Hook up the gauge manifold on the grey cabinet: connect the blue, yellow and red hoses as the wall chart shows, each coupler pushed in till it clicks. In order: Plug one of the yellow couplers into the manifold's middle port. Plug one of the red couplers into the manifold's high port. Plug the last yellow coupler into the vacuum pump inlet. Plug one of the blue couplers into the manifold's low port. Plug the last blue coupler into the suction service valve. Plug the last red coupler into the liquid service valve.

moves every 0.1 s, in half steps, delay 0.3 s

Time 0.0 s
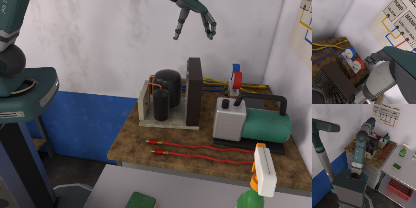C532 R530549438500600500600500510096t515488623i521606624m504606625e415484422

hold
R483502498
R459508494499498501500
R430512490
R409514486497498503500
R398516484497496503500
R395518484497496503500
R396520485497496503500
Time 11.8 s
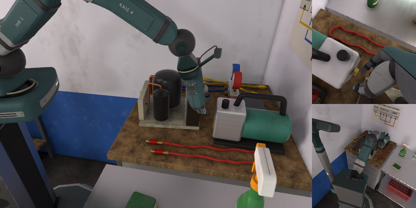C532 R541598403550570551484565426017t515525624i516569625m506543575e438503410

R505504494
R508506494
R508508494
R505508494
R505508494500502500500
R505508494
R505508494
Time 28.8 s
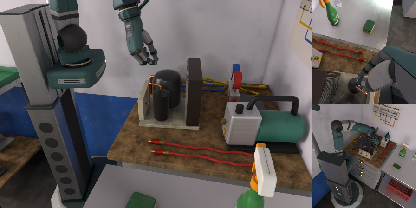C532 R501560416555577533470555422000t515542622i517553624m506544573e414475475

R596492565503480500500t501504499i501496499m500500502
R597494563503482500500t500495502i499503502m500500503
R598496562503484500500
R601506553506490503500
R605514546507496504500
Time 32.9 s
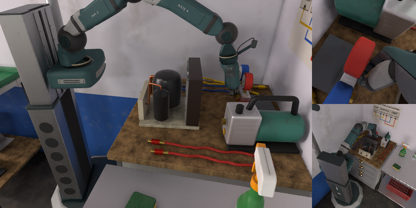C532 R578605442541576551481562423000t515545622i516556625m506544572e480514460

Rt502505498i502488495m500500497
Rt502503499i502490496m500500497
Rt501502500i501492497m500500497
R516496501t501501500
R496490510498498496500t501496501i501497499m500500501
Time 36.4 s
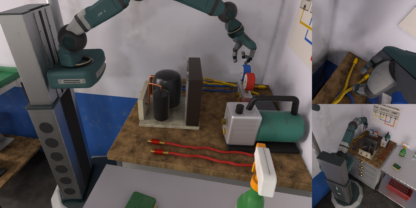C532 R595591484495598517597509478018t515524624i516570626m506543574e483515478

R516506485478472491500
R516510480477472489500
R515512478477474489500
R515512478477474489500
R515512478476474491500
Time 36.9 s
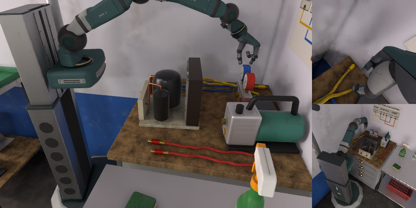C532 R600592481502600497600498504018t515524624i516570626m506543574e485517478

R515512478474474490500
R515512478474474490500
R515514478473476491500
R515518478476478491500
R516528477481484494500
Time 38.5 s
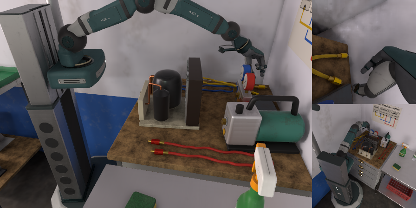C532 R609601468524590464590494544018t515524624i516570626m506543574e488525475

R499516499499498501500
R499534499496496502500
R500548497494494503500
R500552497494494503500
R500552497494494503500
R500552497494496503500
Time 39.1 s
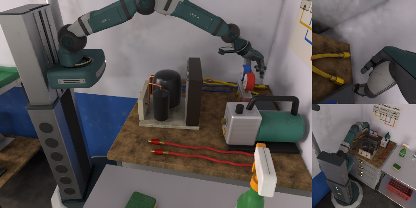C532 R609606468524589462589495545018t515524624i516570626m506543574e490528475

R501546499
R500540500499498501500
R499532501
R499522501
R500512500
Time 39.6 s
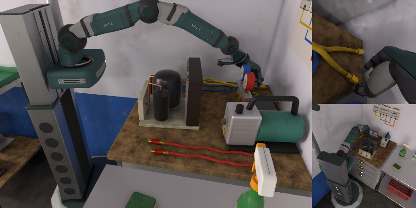C532 R609619467523589460587499549018t515524624i516570626m506543574e493536475

R500504500
hold
hold
R500500500
R500502500
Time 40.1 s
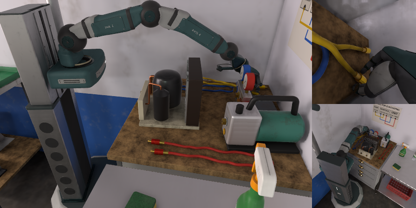C532 R609623467523588459587500549018t515524624i516570626m506543574e493538475

hold
R500502500
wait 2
R500500497t500504500i500494500
R501500496
Rt500504500i500494500
R501500499t500504500i500494500
Rt500504500i500494500
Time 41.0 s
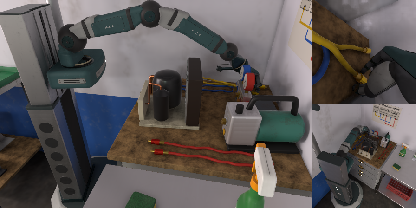C532 R609623467523588459587500549015t515526624i515567626m506543574e493538474

Rt500504500i501493499
Rt500506498i501492497
Rt501518494i503481492m500500497
Rt503530487i505472486
Rt504532486i506471485m500500497
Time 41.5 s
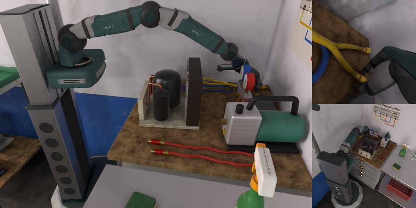C532 R609623467523588459587500549008t515529625i515561626m506543574e493538474

Ri506471485m500500497
Ri505470485m500500497
Rm500500497
Rm500500497
R499496499
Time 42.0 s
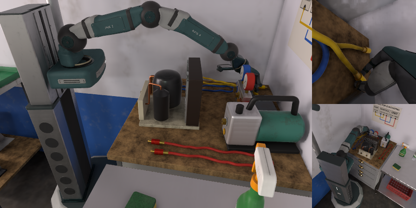C532 R609623467523588459587500549005t515532624i516559625m507544570e493538474

R497484500493494502500m500500497
R493470502486486503500
R493470504480478506500
R493478504478474509500m500501498
R497484506478472509500
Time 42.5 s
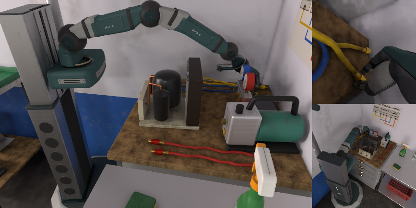C532 R609621467524587457585502552005t515532623i517559625m507544565e493535475

R499482510478472506500
R502480521477472504500
R505476530479470502500
R510470536479470499500
R508468541479470499500
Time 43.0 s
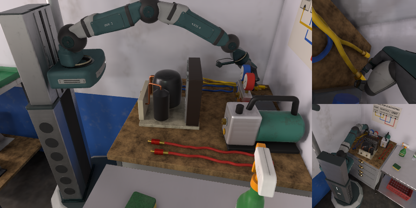C532 R608615468530579447571519568005t516533623i517560625m507545563e492533477

R498470540479470499500
R486476536479470502500
R463486525480472509500
R441496519482474516500
R423504512484478523500
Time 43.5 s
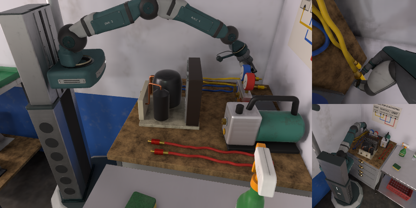C532 R609608478546568443550533580005t517533623i516560625m507545563e490529481

R413508509488482527500
R408508504495492531500
R408508502501504534500
R413510487504514531500
R423510469505520527500t500528488i506468484
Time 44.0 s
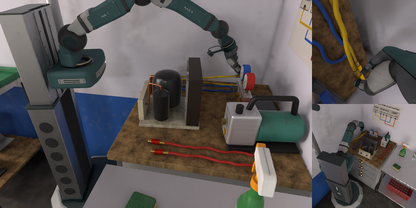C532 R592608482546568443526551582005t519533623i516560625m507545563e483515483

R437506444505526524500
R450504428505528524500
R462500426504528525500
R475496427504528525500t497527488
R492496421502522521500
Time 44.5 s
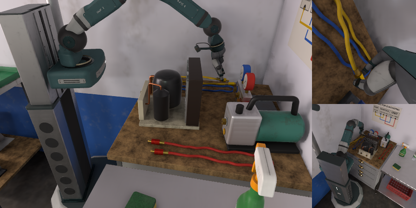C532 R571610474520578441525554580004t520533623i516560625m507545563e479509479

R504500414502514516500
R510504422500504508500
R511508442499498501500
R507506469499496499500t495527488i506468483
R504502487
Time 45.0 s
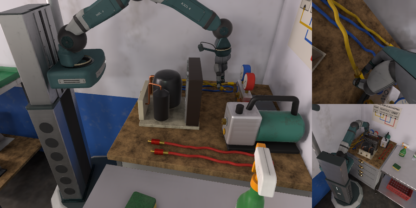C532 R567610453495580441530558576004t520534623i516560625m507545563e483516469

hold
hold
hold
hold
hold
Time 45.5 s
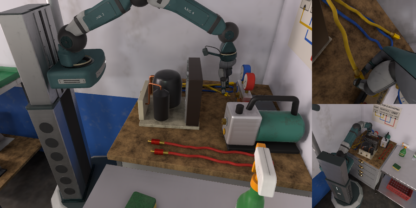C532 R568611447496580440529558576004t518534623i516560626m507545563e484517467

hold
hold
hold
hold
hold
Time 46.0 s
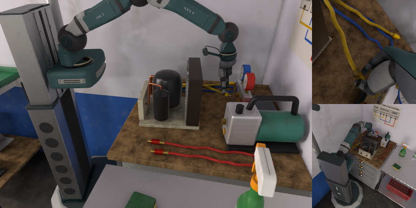C532 R568611447496580440529558576004t517534623i516560626m507545563e484517467

hold
hold
hold
hold
hold
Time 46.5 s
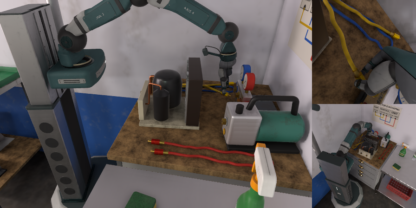C532 R568611447496580440529558576004t516534623i516560626m507545563e484517467

Ri506467483
hold
hold
hold
hold
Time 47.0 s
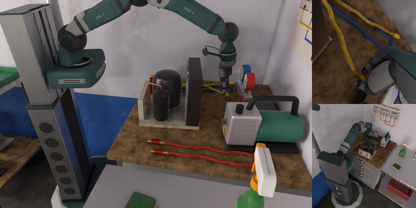C532 R568611447496580440529558576004t516534623i516560626m507545563e484517467

hold
hold
hold
hold
hold
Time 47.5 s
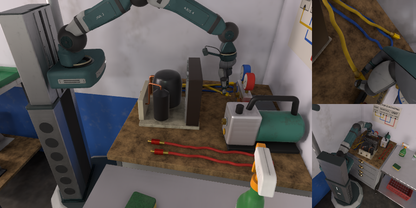C532 R568611447496580440529558576004t515534623i516560625m507545563e484517467

hold
hold
hold
hold
hold
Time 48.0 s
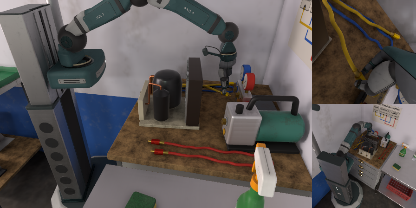C532 R568611447496580440529558576004t515533623i516560625m507545563e484517467

hold
hold
hold
hold
hold
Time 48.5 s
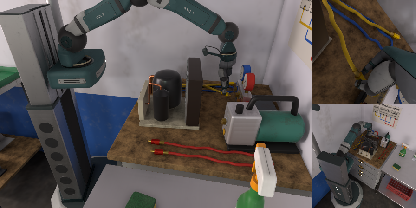C532 R568611447496580440529558576004t515533623i516560625m507545563e484517467

hold
hold
hold
hold
hold
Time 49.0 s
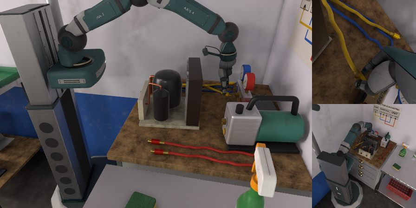C532 R568611447496580440529558576004t515533623i516560625m507545563e484517467

R509494503t501526489i507467482
R517490502500498500500
R514492502
hold
hold
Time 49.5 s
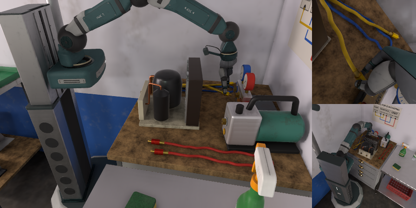C532 R570610448497580440528558576004t515533623i516560625m507545563e485519468

hold
hold
hold
hold
hold
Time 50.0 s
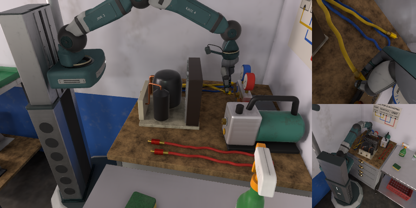C532 R570609448497580440528558576005t515533623i516559625m507545563e485519468

hold
hold
R501500499
R506500497
R506500497
R507500498t502528488
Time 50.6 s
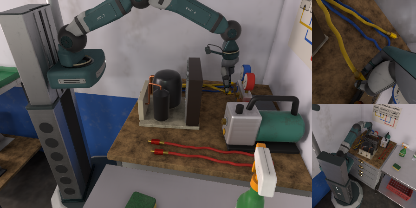C532 R570609448497580440528558576005t515533623i516559625m507545563e485519468

R507498498
R506500500
R506500500
R506498500
R504498498
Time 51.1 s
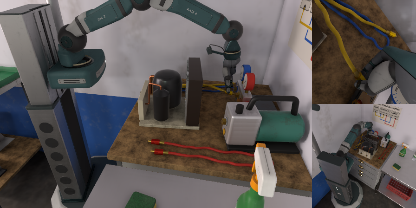C532 R572609447497580440528558576005t515533623i516559625m507545563e486521467

hold
hold
hold
hold
R504498498
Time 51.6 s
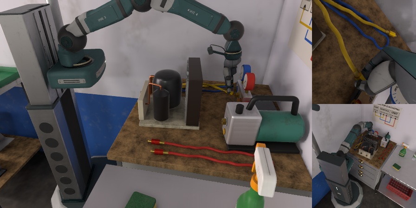C532 R573610447497580440528558576005t516533623i516559625m507545563e486522467

R507498498
R507500496500498497500
R505502494498496496500
R503502491498492493500
R502504489497488492500
R502504489495488490500
